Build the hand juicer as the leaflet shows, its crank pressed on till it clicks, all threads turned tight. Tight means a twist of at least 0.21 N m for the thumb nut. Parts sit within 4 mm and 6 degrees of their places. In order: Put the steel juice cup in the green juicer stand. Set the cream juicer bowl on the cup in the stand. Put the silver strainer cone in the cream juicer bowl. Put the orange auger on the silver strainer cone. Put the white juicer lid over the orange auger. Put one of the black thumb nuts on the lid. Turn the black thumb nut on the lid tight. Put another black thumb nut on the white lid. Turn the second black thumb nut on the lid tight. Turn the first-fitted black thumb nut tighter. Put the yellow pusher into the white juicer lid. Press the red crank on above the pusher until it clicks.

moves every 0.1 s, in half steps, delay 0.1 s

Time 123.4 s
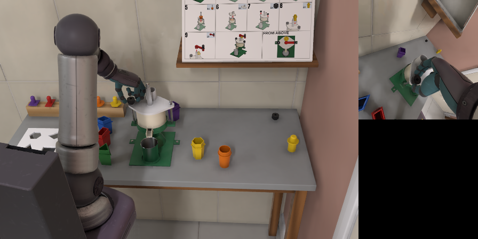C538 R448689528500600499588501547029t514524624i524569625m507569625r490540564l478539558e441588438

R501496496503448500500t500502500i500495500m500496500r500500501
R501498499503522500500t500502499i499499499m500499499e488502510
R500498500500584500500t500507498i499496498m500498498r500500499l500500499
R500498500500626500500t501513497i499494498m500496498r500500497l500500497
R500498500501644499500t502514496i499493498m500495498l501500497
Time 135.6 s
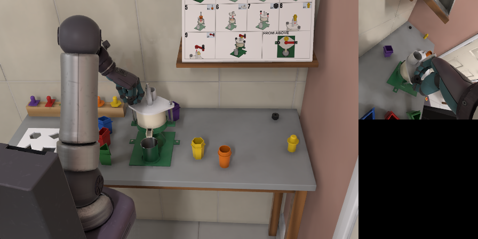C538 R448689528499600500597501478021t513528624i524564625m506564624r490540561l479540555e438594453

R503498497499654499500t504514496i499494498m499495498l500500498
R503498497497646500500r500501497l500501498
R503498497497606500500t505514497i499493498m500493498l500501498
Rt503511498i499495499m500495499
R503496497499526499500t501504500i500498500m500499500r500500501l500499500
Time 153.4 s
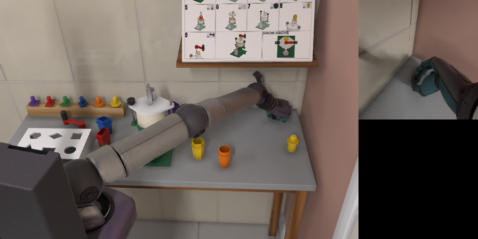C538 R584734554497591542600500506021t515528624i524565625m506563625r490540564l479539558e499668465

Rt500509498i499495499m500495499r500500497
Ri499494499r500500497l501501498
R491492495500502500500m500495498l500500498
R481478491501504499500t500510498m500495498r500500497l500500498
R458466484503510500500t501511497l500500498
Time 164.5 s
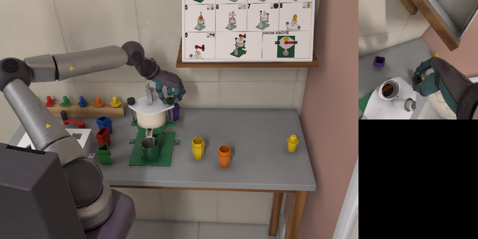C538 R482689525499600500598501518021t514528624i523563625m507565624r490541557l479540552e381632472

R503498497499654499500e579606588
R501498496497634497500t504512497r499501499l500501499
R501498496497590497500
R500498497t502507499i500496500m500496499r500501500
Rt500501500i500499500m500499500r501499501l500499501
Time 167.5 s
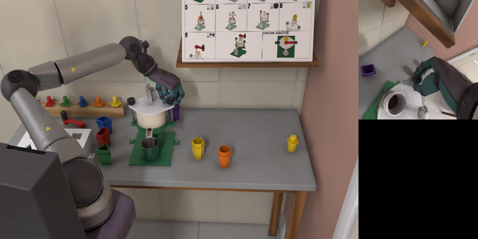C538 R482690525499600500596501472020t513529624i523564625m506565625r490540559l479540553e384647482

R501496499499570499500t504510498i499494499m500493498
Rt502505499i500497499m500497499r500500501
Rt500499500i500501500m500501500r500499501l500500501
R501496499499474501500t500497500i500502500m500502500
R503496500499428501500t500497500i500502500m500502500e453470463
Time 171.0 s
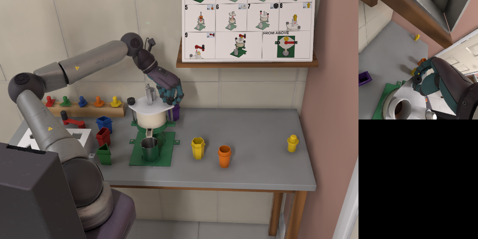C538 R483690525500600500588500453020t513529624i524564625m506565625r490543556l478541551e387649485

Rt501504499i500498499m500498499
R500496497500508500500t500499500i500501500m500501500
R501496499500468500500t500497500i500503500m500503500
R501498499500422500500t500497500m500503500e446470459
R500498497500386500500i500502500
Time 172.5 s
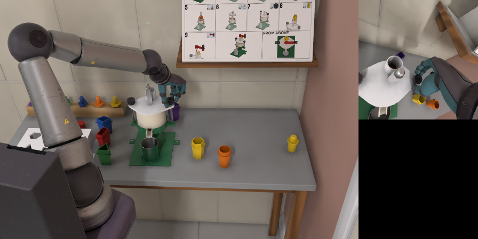C538 R483690525499600498543502590026t515526624i524567625m506567625r490540565l479539558e416594451

R500496500501522499500t500501500i500501500m500501500
R500498497500570500500t500506499i500499500m500499500r500500499e401542534
R500500497500602500500t501512497i499497499m500497499r500500497l500501498
R499496499501618499500t502515496i499494499m500494498l501500497
R499492501503624497500r500500497l501500497e317690604
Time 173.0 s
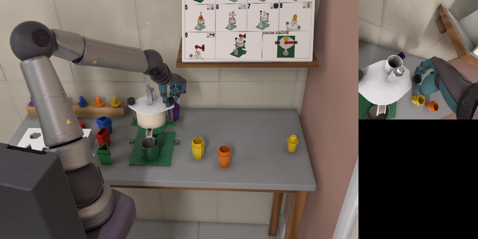C538 R483690525499600498558502581022t514528624i524565625m506565625r490540565l479539559e407598455

R500492503501630496500t503514496i499493498m500494498r500500497l501500497
R500492503501634496500r500500497
R501492501501640496500r500500497l500500498
R501494501500642497500r500500497l500500498e514654589
R503494500498644496500
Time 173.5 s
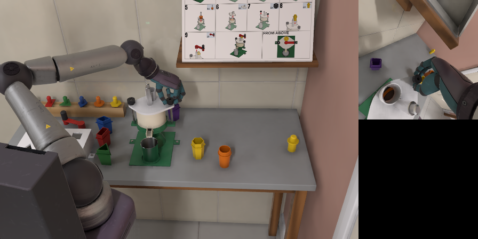C538 R482690525499600500600501497020t512529624i524564625m507565625r491540560l479539554e381640477

R501494499497624497500
R501494499497584497500t506513496m499493497r499501498l500501499
Rt503507498i499496499m500496498r500501499
Rt500501500i500499500m500499500r500500501l500500501
R501494499500486500500t499498500i500501500m501502500l500499501
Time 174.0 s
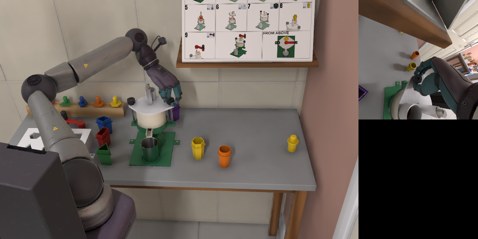C538 R482690525500600499579500439020t513529624i524565625m506565625r490540557l479540552e389650486

R503494500501442501500t499496500i500503500m500503500r500499501e459480471
R501496499501400501500t500497500
R501496496501374501500
R501498496501364499500e459384417
R503500494500364497500i500499500
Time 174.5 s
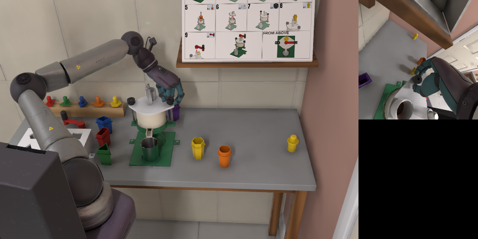C538 R482689525499600500599501484028t512525624i524568625m506569625r491539559l478539553e381639477

R503500494501366496500i500499500r500500501l501500501
R503502494501370499500t502499500i500501500r500500502l500500503
R501502493501374499500t502500500i500501500e658298389
R501500496501376499500r500500502l500500502
R500496497504378498500t502502500i500498500m500497500r499501505l501500504e690376410
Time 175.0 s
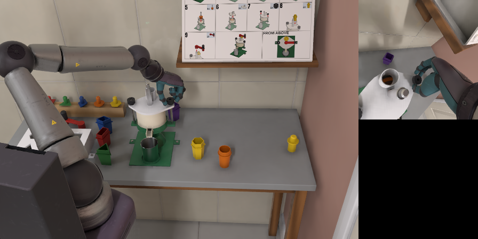C538 R483690525499600498573502568029t514524624i524568625m506569625r491539561l478539556e401602457

R500488500504404498500t501504500i500495500m500495500
R500488500506440497500t501504500m500495500l500500503
R497490500504472498500t501500500i499500500m500499500
R499494499t501505499i500499499m500499499l500500499
Rt501511497i499497499m500497498r500500497l501500497
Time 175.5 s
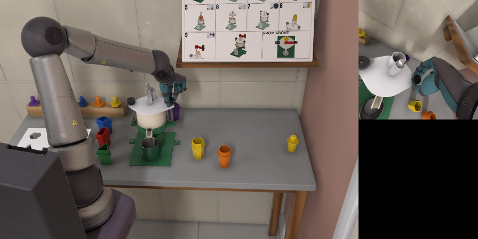C538 R483690525501600499531500595024t515525625i524565625m506564625r490540565l478539560e419592450

Rt501515496i500495498m500495497
Rl501501497
Rt501514497i499495499m499494498r500500497l501501497
R501498499500512500500i499495499
R501500499500544500500r500500497l500500498
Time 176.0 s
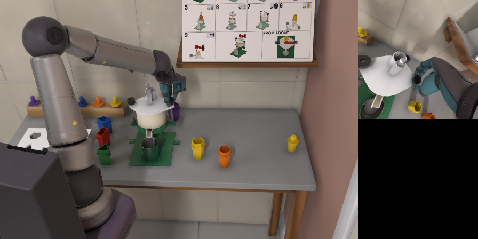C538 R482689525500600500531500595021t515527624i523563625m506563624r490540561l479540555e419592449

R501500499499578501500r500501497l500500498e389548539
R501500499500604500500l500500498
R500498500500616497500
R500496500501624496500r500501498l500501498
R500496500501630496500e352714606
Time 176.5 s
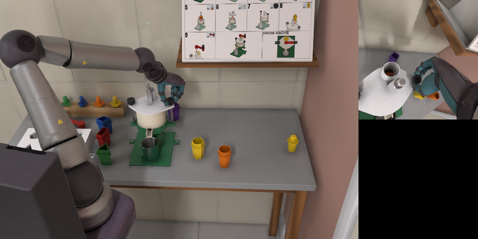C538 R483690525499600499582502557020t514528624i523563625m506563624r490541558l479540552e392610462

R500496500500634497500
R500496500500638497500r500501499l500501499
R501496499500642497500e513658593
R501498499499644499500
R501498499497626497500t505512497r499501500
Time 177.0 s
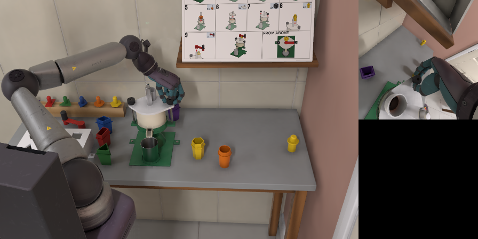C538 R483689525499600501595501468020t512529624i523563625m506565625r490542556l478542551e383645481

R500498497497584497500
R500498497499544499500t503506498i500497499m500496498
Rt500501500i500499500m500499500r501500500
R501498499500486503500t499498500i500501500m500502500
R501498499500440503500t499496500i499503500m500503500e457482469
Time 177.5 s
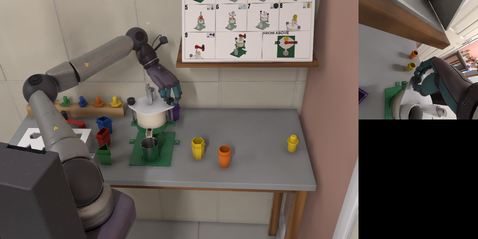C538 R482689525501600500577499436022t513528624i524565625m506566625r490543556l478542551e390650486

R501498499500398500500
R501498496500374500500t500498500
R501498496501364499500
R503498494501362499500e498344409
R503500494501364499500t501500500r499499502l500499501
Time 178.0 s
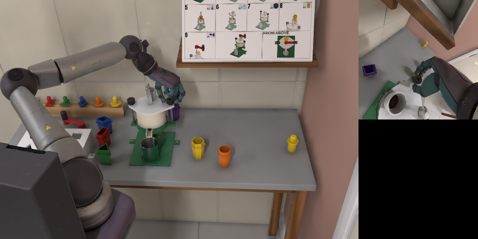C538 R482689526499600500600501502028t512525624i523567625m506569625r491543556l478542551e381639477

R503502494500370497500t502500500i501501500r499500504l501498505
R501502493501374499500m501500500r500499504l500499504
R500500494501376499500l500499503e692328390
R501494496504378498500t501502500i500499500m501498500r500498506l501499505
R500490500506402497500t501504500i500496500m500495500l501499505
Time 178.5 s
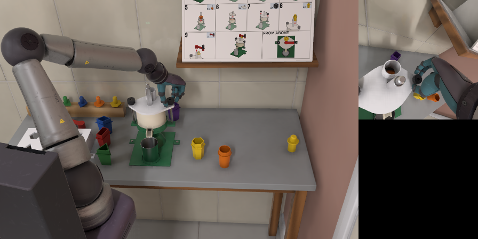C538 R483691525498600498554503584028t514525624i524568625m506568625r490541561l478540556e409596454

R500488500
R499492499504496498500t500499500i500496500m500496500r500500502e502496491
R499496499500550500500t500502500i500501500m500499500e426526522
R500500497500590500500t501508499i499499500m500498499r500500499l500500499
R500498497500610500500t502514497i499496499m500495498r500500497l500500497e319616584
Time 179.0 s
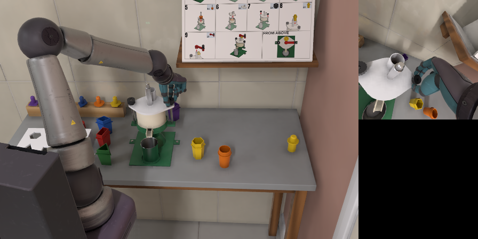C538 R483690525499600499546501589024t514526624i524565625m506564625r490540566l479539560e416593450

R500494500503620497500t502514496i499495498m499493497l501500497
R499492501501626496500t503514496i499493498m499492497r500500497
R500492503501632496500r500500497l501501498
R501492501501638496500l501500498
R501492501500642497500m500492497r500500497l500500498e488674594
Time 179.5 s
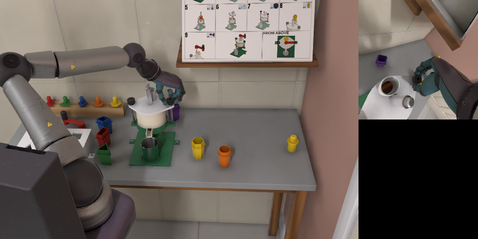C538 R482690525499600499597502526021t513528624i523564625m506564625r490540562l479540556e384622468

R501494499498644496500r500500497l500500498e534640590
R501494499497640497500
R501494499497604497500m500491496r500501497l500501498
R501494499499562499500t504510498i499495499m500492497r500501498
Rt501504500i500498500m500497499r499500500l501500500
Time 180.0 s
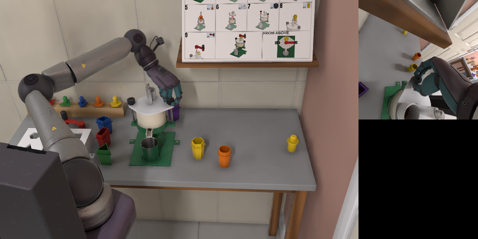C538 R482690525500600499582500442020t513529624i523564625m506565626r490540558l479540553e387649485

R501494499500504500500t500499500i500501500m500501500r500499502l500499501
R501496499500464500500t500497500i500502500m500503500e477490484
R501496499501420501500t500497499i500502499
R501498496501384501500e435436435
R501498496500368500500t500499500
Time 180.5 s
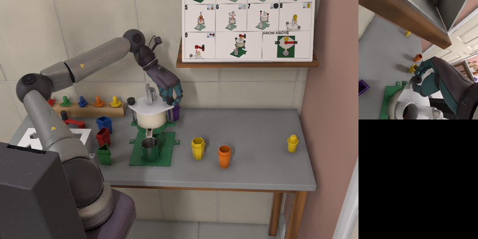C538 R482689526500600500591500458026t513526624i524567625m506568626r490540559l478539553e386648484

R503500494499362499500m500500499
R503500494500364497500
R503500494501368499500t501500500m500501499r500500502l501500502e579304399
R503502494501374499500t501499500i500501500m500501500r500501504
R501502496501378499500
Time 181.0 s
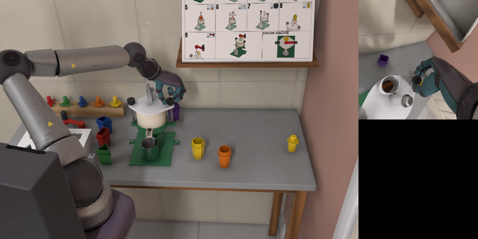C538 R482689525499600499588502547028t514525624i524567625m506569625r491540560l479539554e385620467

R501500496501380499500r500500502l500500502e695352399
R500492497504386498500t501504501i500497501m501495500r499500504l500500504
R500488500506418497500i500497501
R500488500i500497501m500495500r500500502
Ri500499500m500499500
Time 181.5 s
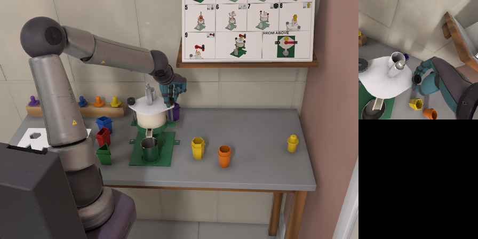C538 R483690525500600499532501595024t515526625i524566626m506564625r490540566l479539559e420592449

Rt501507498i500498499m500499499r500500499l500500499
Rt501509497i499497498m500498498r500500497l500500497
Rt501508498i500499499m500499499
Rt501508498i500498500m500498500r500500497
Rt501510498m500497500r500500497l501501498
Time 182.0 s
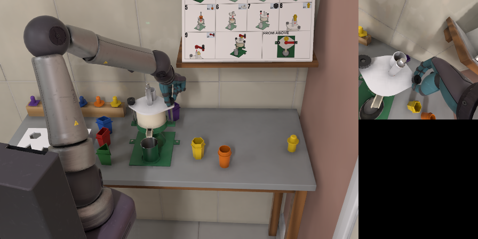C538 R483690525501600500530500595022t515527624i524564625m506564625r490540563l479539556e421591448

R501498499499524501500t501512497i499496499m500496499l501501498e469508510
R501498499499558501500t501513497r500500497l501501498e418528528
R501500499499590501500t502515496i499495499m499495498r500500497l500500498
R501498499500610500500i499496499l500500498e316614584
R500496500500620497500t502515496i499494499m500494498r500501497l500500498
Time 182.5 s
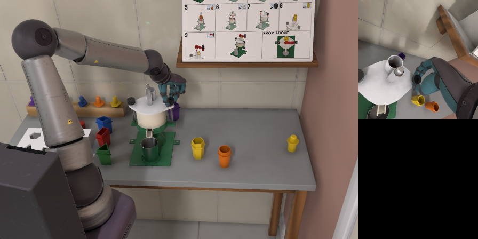C538 R483690525499600499558502582020t515528624i523564625m506563625r490540559l479540554e412595452

R500494500501626496500l500501498
R500494500501632496500t501515496
R500494500501636496500
R500496500500640497500t503515496r499501499l500501499e482678594
R500496500498644496500
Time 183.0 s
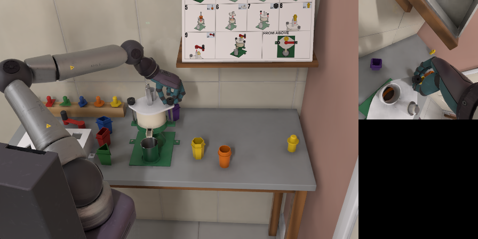C538 R483690525499600500600501499020t513528624i523563625m507564625r490541557l478541551e381636475

R501496499497642497500
R501496499497610497500t505514496m499492497r500502500
R501496499499568499500t504512497m499493497r500501500
Rt502505499i500498499m500497499
R501496499500508500500t500499500i500501500m501501500r500499500
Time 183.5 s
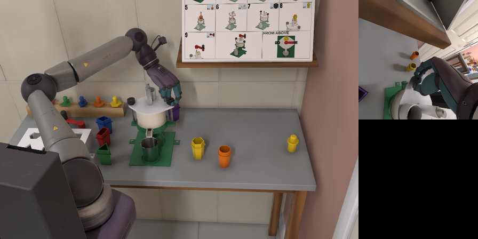C538 R483690525501600499577499437021t513529624i523564626m506565625r490543556l478542551e390649486

R501496499501468501500t499497500i500503500m501503500e478492485
R501496499500422503500t500496500i500504500m500504500
R500498497500386503500
R501498496500368500500t500498500i500502500e444404422
R501500496501362499500t500499500r500499502l500499501
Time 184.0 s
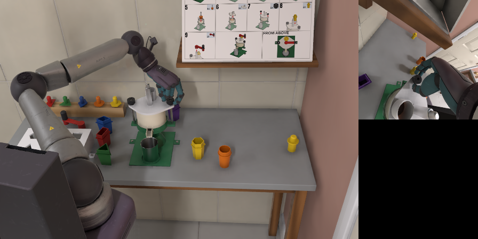C538 R482689526499600500596501472029t513525624i524569626m506569626r490542556l478542551e384645482

R503500494500362497500t501500500r500499504l500499503
R503500494501368499500t502500500l501498506e572308400
R501502493501374499500r500499506l501499504
R501502496501378499500
R501500496501378499500r500500504l500500502e695348396
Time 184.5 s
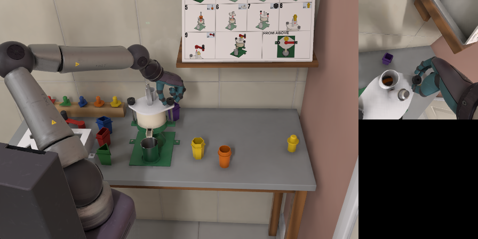C538 R483690525498600498575502566030t514524624i524569626m506570626r490540563l479540556e397605460

R500492497504384498500t501505500i500494500m500494500r500500503l500499504
R500488500506414497500
R500488500506456497500i500494500m500494500
R500492500503514500500i500499499m500499499e482502499
R500498497500564500500t500509498i500497499m500498498r500501498l501500498e408534533
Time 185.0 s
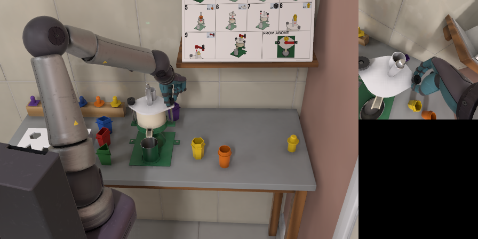C538 R483690525500600499533500594023t516526625i524564626m506564626r490540566l478539560e420592449

R500500497500598500500t500515496i499496498m500496497r500500497
R499496499501614499500t501515496i499495499m500495498l501500497e309630591
R500492500503622497500t502515496i499493498m500494498r500500497l501500497
R500492500501628496500t503514496r500500497
R501492501501634496500r500500497l500500498
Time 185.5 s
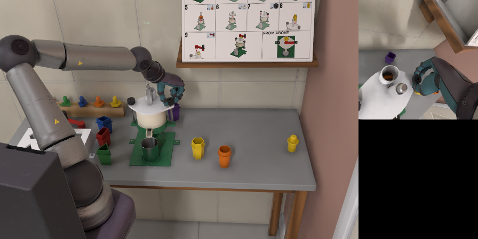C538 R482690525499600499589502546020t513528624i524563625m506564625r490540562l479539556e387615465

R501492501500638497500r500500497l500500498
R500494500500642497500e499668594
R500494500500644497500t505514496m499493498r500501497l500501498
R501494499498632496500
R501494499497592497500
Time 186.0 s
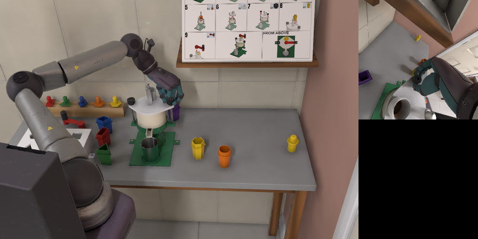C538 R482690525499600500593501463020t513529624i524563625m506565625r490540558l479540553e382643480

Rt504509498i499495499m500495498l500500499
R501494499500520500500t501502500i500499500m500499500r500500501l500500501
R501494499500494500500t499498500i500501500m500502500
R501496499501452501500t499496500i500503500m500503500e468482476
R501498499500408503500m500503499
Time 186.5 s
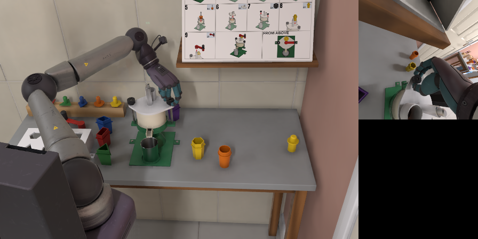C538 R482689525500600500582499443024t513527624i524566626m506567626r490541558l478540553e388648485

R501498496501378501500
R501498496500366500500e456388417
R503498494500362497500i500501500r500500501
R503500494500364497500t501500500r500499504l500500502
R503502494501370499500t502499500m501500500
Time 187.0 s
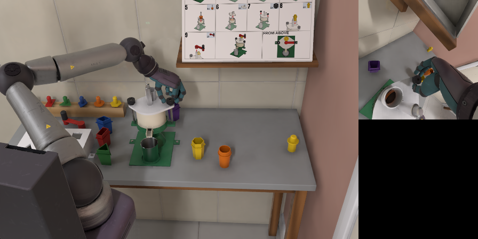C538 R482689525499600499596502527028t513525624i524568626m506569625r491540560l478540554e383625470

R503502494501376499500r500500504e648306391
R501502496501378499500i499501500r500500502l500500502
R500496497504378498500r500500502e694372403
R499490499504396498500t501504500i500494499m500495500r499500503l501499504
R500486500506430497500
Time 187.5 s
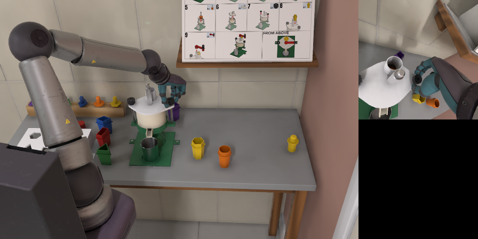C538 R483691525499600498551503586030t514524624i524569626m507569625r491540564l478540557e409597454

Ri500494500m500495500
Rt500502500i499500500m500500499
Rt501508498i499499499m500499499r500501498l500500499
Rt501514496i499496498m499496498r500500497l500500497
Rt501514496i499495498
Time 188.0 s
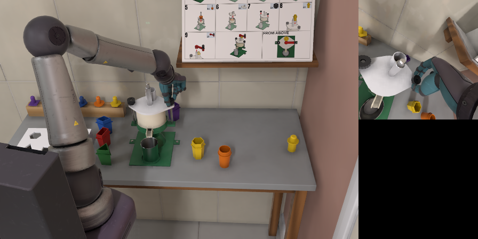C538 R482689525500600500530500595022t515527624i523564625m506564624r490540565l479539558e421592448

Rt501514497i499494499m500495499r500500497l501501497
R501498499500504500500i499494499r500500497
R501498499500534500500l501501498
R501500499499568501500r500500497l500500498
R501502499500598500500l500500498e349574562
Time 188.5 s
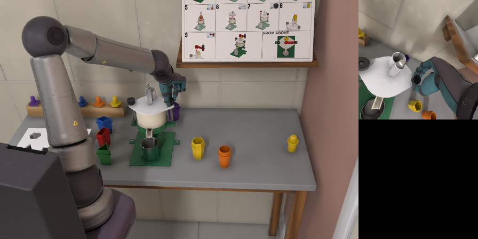C538 R483689525500600499538501593021t515527624i523563625m507563625r490540561l479540555e420592448

R501500499500614500500m499495498r500501497l500500498
R500496500500622497500
R500496500501628496500r500501498l500501498
R500496500501632496500e380714605
R500496500500638497500
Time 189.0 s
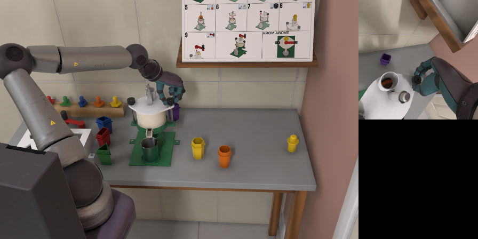C538 R483689525499600500595501530021t514527624i523563625m506563625r490541557l478541552e383623468

R501498499500642497500t503514496r500501499
R500498497499644499500e540632590
R500498497497634497500
R500498497497598497500t504512497m500493497r500501499
Rt503508498i500495499m500495498
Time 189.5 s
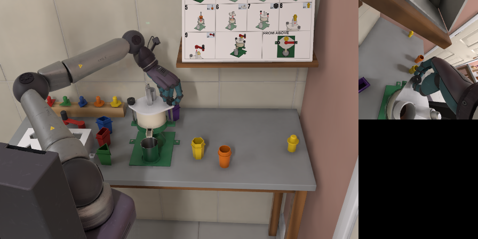C538 R483689525500600500586500449021t513528624i523564625m506565625r490542557l478541551e385646483

Rt501502500i500498500m500498500
R500498497500496503500t499498500i500501500m500501500r500499500
R501498499500454503500t499496500i499503500m500503500
R501498499500410503500e442456450
R501498496501380501500t500498500
